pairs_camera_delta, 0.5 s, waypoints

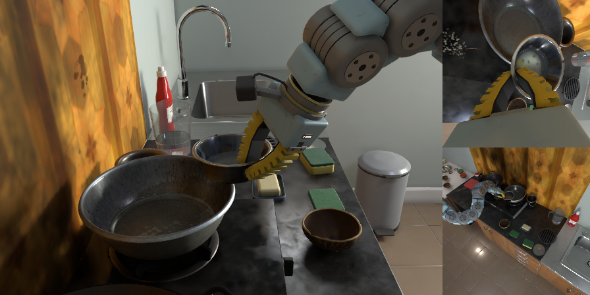R 43 32 592, -45 68 59, -42 -74 53, 1. Base. Camera 534, -4 -90 -44

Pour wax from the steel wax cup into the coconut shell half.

position x=+102 y=+55 z=+23 rotation rx=-3.8 ry=+14.9 rz=+7.0 grip=-1 | base forward=+0 left=+0 turn_left=+0.0
